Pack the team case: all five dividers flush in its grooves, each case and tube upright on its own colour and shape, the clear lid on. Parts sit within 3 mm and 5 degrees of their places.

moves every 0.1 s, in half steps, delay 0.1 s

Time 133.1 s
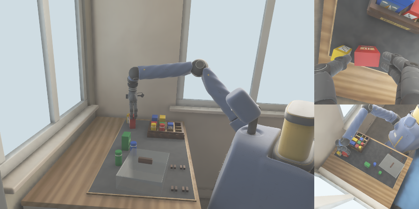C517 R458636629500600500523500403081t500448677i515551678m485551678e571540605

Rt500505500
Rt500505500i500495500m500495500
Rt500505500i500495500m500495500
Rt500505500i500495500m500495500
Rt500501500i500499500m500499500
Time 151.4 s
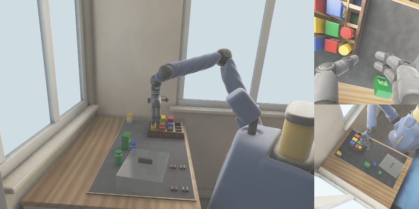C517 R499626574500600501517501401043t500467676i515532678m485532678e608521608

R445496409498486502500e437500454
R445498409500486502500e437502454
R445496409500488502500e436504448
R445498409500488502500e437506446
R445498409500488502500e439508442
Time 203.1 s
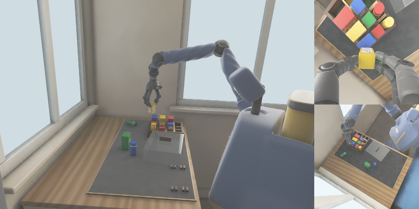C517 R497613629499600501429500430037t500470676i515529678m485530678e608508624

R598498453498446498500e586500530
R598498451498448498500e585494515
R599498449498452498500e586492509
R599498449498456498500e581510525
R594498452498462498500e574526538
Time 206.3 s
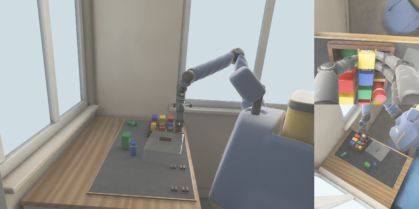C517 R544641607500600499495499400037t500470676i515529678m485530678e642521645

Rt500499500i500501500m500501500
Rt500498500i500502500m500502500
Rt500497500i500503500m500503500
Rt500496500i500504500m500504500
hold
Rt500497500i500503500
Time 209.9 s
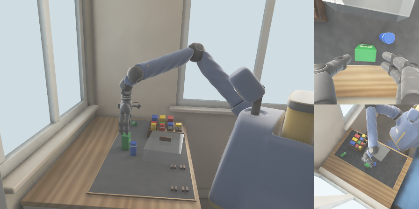C517 R458627546500600500491500400082t500447677i515551678m485551678e560514590

R500510502
R501520504
R502530502
R500536500
R500532498
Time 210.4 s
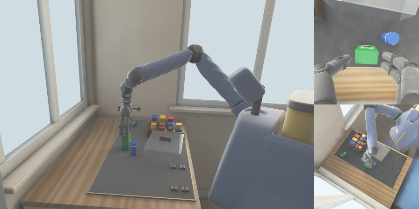C517 R458633548500600500491500400082t500447677i515551678m485551678e559517592

R501522496t500505500i500495500m500495500
hold
Rt500505500i500495500m500495500
R500498498t500505500i500495500m500495500
Rt500505500i500495500m500495500
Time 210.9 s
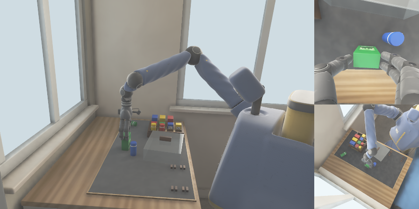C517 R458637547500600500491500400072t500452677i515547678m485547678e557520594

Rt500505500i500495500m500495500
Rt500501500i500499500m500499500
Rt500507499i500495499m500496499
Rt500513498i500491499m500491499
Rt500517497i500487498m500488498
hold
R501490496t500517497i500486498m500486498
R501478496e504488489
R504456501
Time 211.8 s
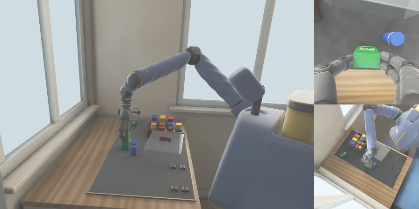C517 R458637548500600500491500400065t500456677i515543678m485543678e558519594

R509432504m500487498
R523418516
R539416531
R553426544e564458518
R565440554500498498500e570462527
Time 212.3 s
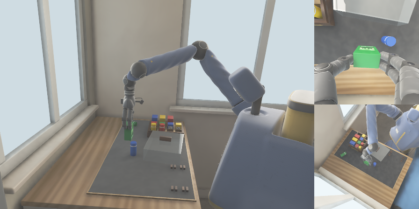C517 R463619552500600500491500400064t500456677i515543678m485543678e568510593

R571454559e574472538
R574466562e575480544
R576474564e575484546
R577480567500498498500e575488548
R577488567e577492548
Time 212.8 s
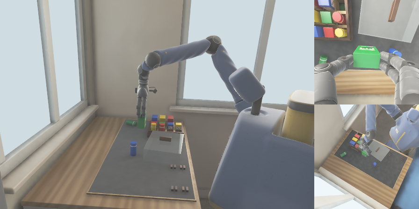C517 R483608569500600500492500400064t500456677i515543678m485543678e590502605

R578492565e577496544
R578494565502498498500e578500542
R580496565e578502542
R579496567e578504540
R577498567e579506537
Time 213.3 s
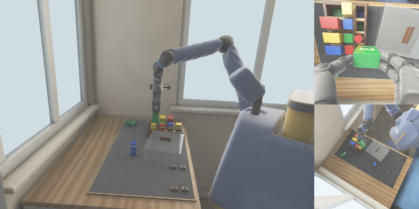C517 R505606588499600500494500400064t500456677i515543678m485543678e613501618

R578496565500498498500e579508533
R578496565e580510531
R577496567e580512529
R577498567e579514526
R574498562e575514522
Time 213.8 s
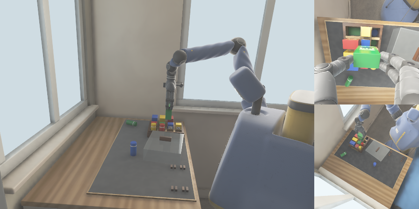C517 R526606608500600500495500400064t500456677i515543678m485543678e637504627

R569498557500498498500e570514519
R555508544e553518520
R537524531502500498500e531522522
R518546515e510524524
R506560503e495526528
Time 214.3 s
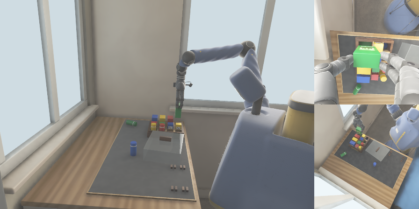C517 R543609623500600500496500400064t500456677i515543678m485543678e654509633

R500552498e491530529
R501534496e495532530
R501514496e498522522
hold
R501498496
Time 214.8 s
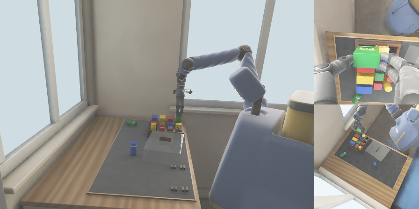C517 R544622623500600500496500400064t500456677i515543678m485543678e652515640

hold
R500496498
hold
R500498498
R500502498
R498506498
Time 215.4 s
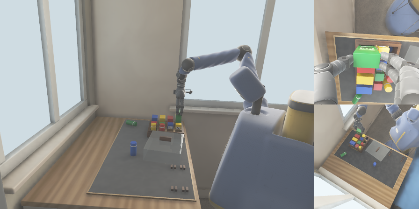C517 R544622623500600500496500400064t500456677i515543678m485543678e652515640

R499510496
R501514496
R502522498
R500530498
R500534498e494516513
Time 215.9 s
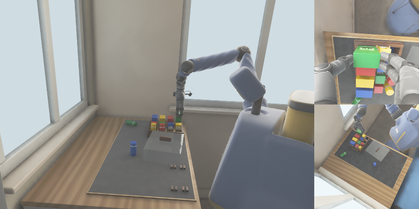C517 R544626623500600500496500400064t500456677i515543678m485543678e651517642

R501530496
R501522496
R501514496
R500506498
hold
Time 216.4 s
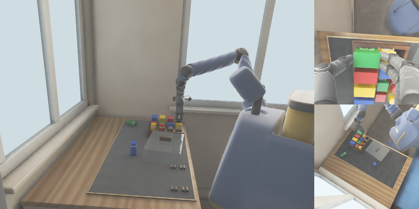C517 R544635623500600500496500400064t500456677i515543678m485543678e649520644

hold
Rt500511498i500491499m500491499
Rt500503500i500498500m500498500
Rt500499500i500501500m500501500
Rt500498500i500502500m500502500
Rt500497500i500503500m500503500
Rt500495500i500505500m500505500
Rt500495500m500505500
Rm500503500
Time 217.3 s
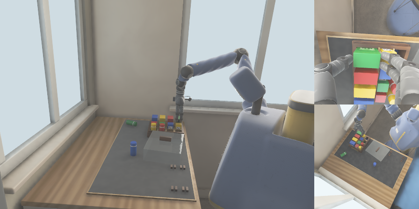C517 R544635623500600500496500400072t500452677i515547678m485547678e649521645

R499492496i500501500
R498482498500502502500
R488468500t500507500i500493500m500493500
R469456503501504504500t500512500i500488500m500488500
R444454504501508506500t500512500i500488500m500488500e472482485
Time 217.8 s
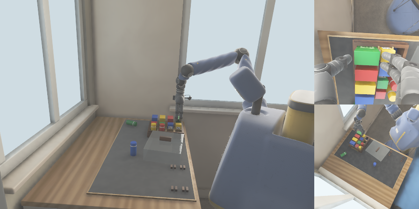C517 R543631624499600500495500400076t500450677i515549678m485549678e650520644

R419462510501510508500t500504500i500497500m500497500e453486488
R400476512502512511500t500502500i500498500m500499500e438496493
R394488513504516513500t500504499i500497499m500497499e437506499
R394496513503516515500t500510498i500492499m500492499e437524511
R396498514503516517500t500501500i500499500m500499500e437542525
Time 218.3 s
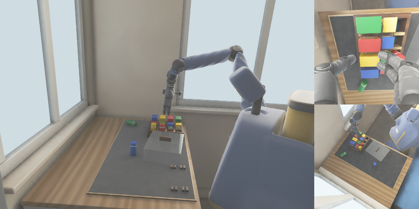C517 R520624627492600502484500401056t500461677i515539678m485539678e636517640

R396502514505518517500i500500501m500500501e437540521
R394506513505518517500t500496501e433528508
R392510511505518517500i500501500e433522500
R394516511507516518500e429524497
R398524512507516516500e428528495
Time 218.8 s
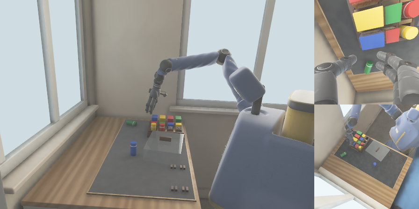C517 R490625631479598507468500405052t500462677i515536679m485537678e616523642

R402534513506514513500e425532497
R411546510506512513500e431538500
R433556508506510511500e444540504
R457558504504508509500e462540509
R480544500503504507500
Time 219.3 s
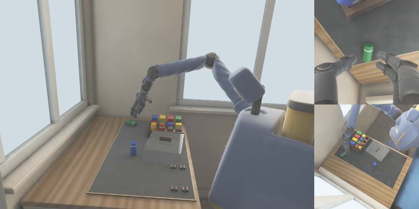C517 R464637635471594515457501410052t500462677i515537678m485537678e596531640

R496526499
R502508498
hold
R501498496
hold
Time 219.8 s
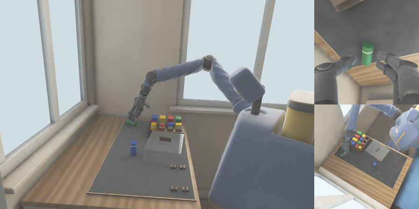C517 R462643635468593516455500411052t500462677i515537678m485537678e594535641

hold
R498502498
R496506499
R494510499
R494514499
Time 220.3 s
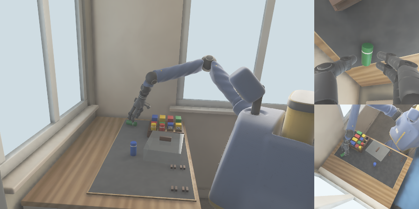C517 R461645635468593516455500411052t500462677i515537678m485537678e593536642

R494520501
R491524503
R491524503
R491522503e486514501
R493518503
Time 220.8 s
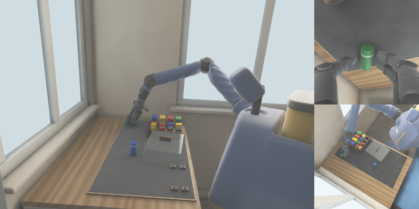C517 R459651636468593516455500411052t500462677i515537678m485537678e590539643

R496512501
hold
hold
hold
R496500497497500493500
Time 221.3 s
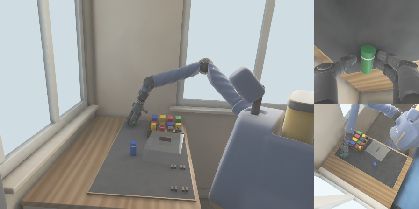C517 R458654637468593516455500411052t500462677i515537678m485537678e589541643

R494502497494500487500
hold
hold
hold
Rt500505500i500496501m500495500
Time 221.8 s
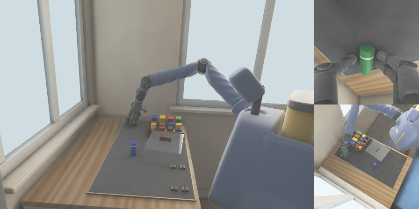C517 R457655637474596513455500411051t500462677i515535678m485537678e585541641

hold
Rt500505500m500495500
Rt500505500i500495500m500495500
Rt500505500i500494500m500495500
Rt500505500m500495500
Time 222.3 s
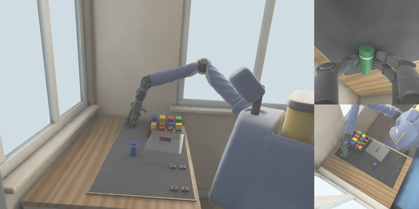C517 R457654636473595513455500411042t500468676i515534679m485531678e585541641

Rt500505500i500494499m500495500
Rt500505500i500493499m500495500
Rt500499500m500499500
Rt500499500i500494500
Ri500499500
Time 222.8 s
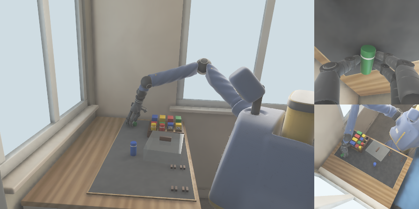C517 R457654637473595513455500411033t500473677i515529678m485527679e585541641

Rt500508498i500496499m500494498
Rt500514496i500492498m500490497
Rt500518494i500488496m500487496
Ri500487496m500486496
Rt500515495
hold
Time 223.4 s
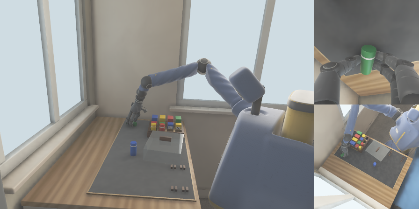C517 R457655637473595513455500411030t500475676i515528678m485527678e585541641

hold
R500490498
R500480498500502498500
R499466494500506500500
R501456486500512500500t500512496i500490497m500488496
R500454480502516500500t500510497i500491498m500489497
R496460475502520500500t500512496i500490497m500488496e484480477
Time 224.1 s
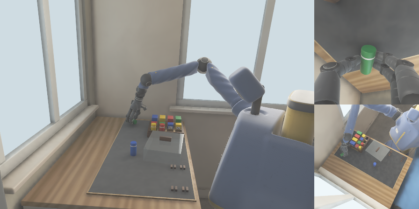C517 R457649636474596514451500413030t500475676i515528678m485527678e585538639

R495472469500522500500t500514495i500488497m500486496e478486476
R498484467500526498500t500515495e472494477
R497492463499528496500e464502475
R493496458495528495500e458506474
R492496456488530490500e452512473
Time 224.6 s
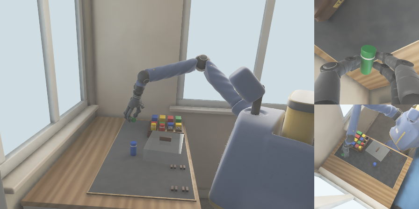C517 R457643628479596520432500426030t500475676i515528678m485526678e580534632

R492496456480532484500e446518472
R492498456475530481500e446520470
R492498456469530482500e449514466
R492496456465530481500e456522474
R492496456460528483500e458528482
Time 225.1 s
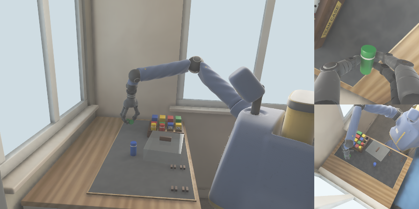C517 R455643616497600503414499449030t500475676i515528678m485526678e567537624

R492500456456528484500e465534494
R493500458454526484500e472546507
R495502460452524487500e482552521
R497504463449520489500e493564537
R498502465447516490500e495580548
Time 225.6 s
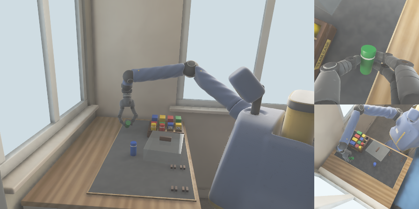C517 R453643603508592463404498474030t500475676i515528678m485526678e560546624

R498506467448514493500
R497508471450508493500
R497506473450504493500
R499506473452502493500
R500506478456500496500
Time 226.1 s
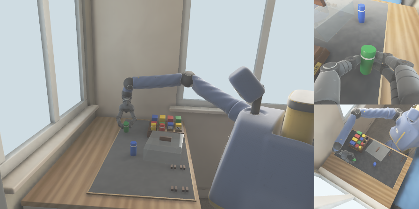C517 R452644593509565424401497485030t500475676i515528678m485526678e559566635

R501504486462500497500
R500504490466500498500
R501504492472500497500
R501504494478500496500
R501500496486500498500
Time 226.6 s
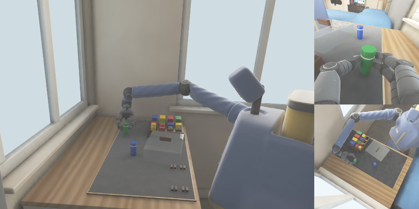C517 R451644590511535407401496487030t500475676i515528678m485526678e556582638

hold
hold
R501502496504500501500
R501510496
R501512496504500501500
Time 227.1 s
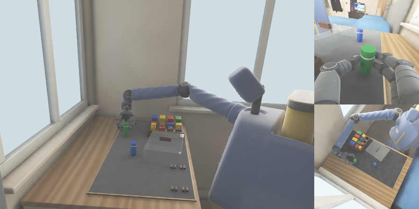C517 R451645590512530405401496487030t500475676i515528678m485526678e556585638

R501514496
R501510496
R503508496
hold
hold
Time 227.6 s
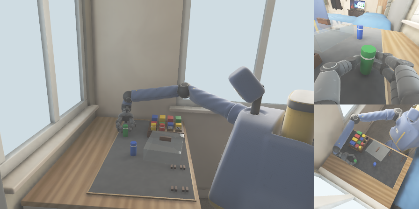C517 R451649589511532406401496487030t500475676i515528678m485526678e555586638

R501498496t500510497i500492498m500490497
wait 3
Rt500505498i500496499m500495499
Rt500501500i500499500m500499500
Rt500499500i500502500m500502500
Rt500498500i500503500m500503500
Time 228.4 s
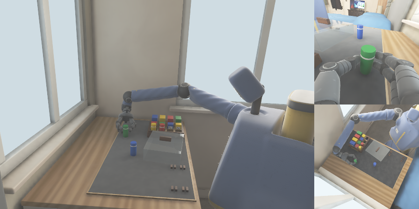C517 R451649589511532406401496487032t500473677i515528678m485527679e555586638

Rt500496500i500504500m500504500
Rt500490500i500508500m500507500
Rt500490500m500507500
Ri500504500
hold
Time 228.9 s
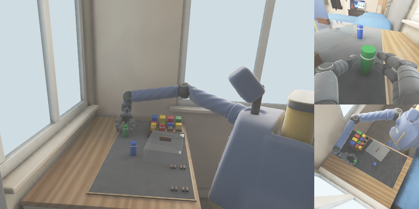C517 R451649589511532406401496487050t500463677i515537678m485535679e555586638

hold
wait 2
R501492496508500501500
R501486496518500503500
R501476494526502503500
R503470494532502504500
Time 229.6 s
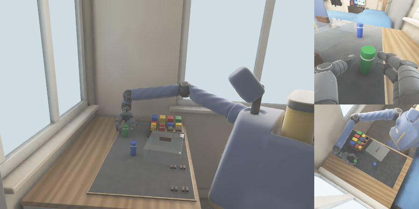C517 R451648589511538408401496486052t500462677i515537678m485536679e556583638

R503464494538500505500
R501460492542500504500e510414477
R500458490546500504500e513402472
R502458490548500505500t500504500i500496500m500496500e509404463
R502460490550498505500t500504499i500497499m500496499e499406449
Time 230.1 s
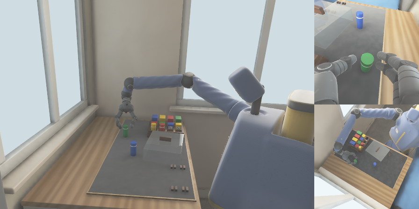C517 R451640589508568427401497486052t500462677i515537678m485536679e561564636

R500464490550492507500t500503500i500497500e490406433
R500468488549480509500t500505499i500496499m500496499e478402411
R500474488547466510500t500509498i500493499m500493499e472404393
R500482488545454512500t500502500i500499500m500499500
R502488490540448513500t500498501m500502501
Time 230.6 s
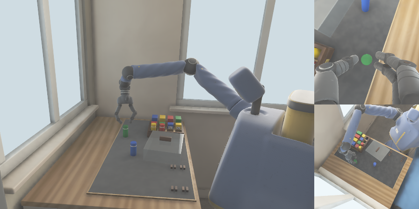C517 R451632588509593465404498471040t500469676i515531677m485531677e559537616

R501494492534442516500
R503496492527440517500
R503498492521438516500m500501500e517458471
R503498494514440513500t500499500e518464479
R501496494507444507500
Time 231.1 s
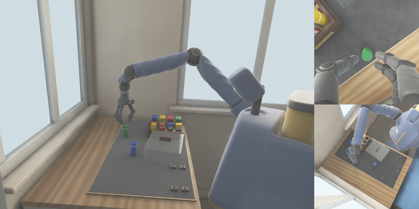C517 R452631587503600498434500425043t500467677i515532678m485532678e561520600

R501498496502450502500
R501498496500458500500
R500498498500468500500
R500496498500484500500e497508506
hold
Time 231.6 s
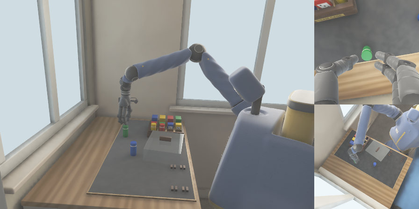C517 R452631587500600501473501404044t500466677i515532678m485532678e563515596

R500498498500500500500
hold
R499500496
R500506498
R500516502
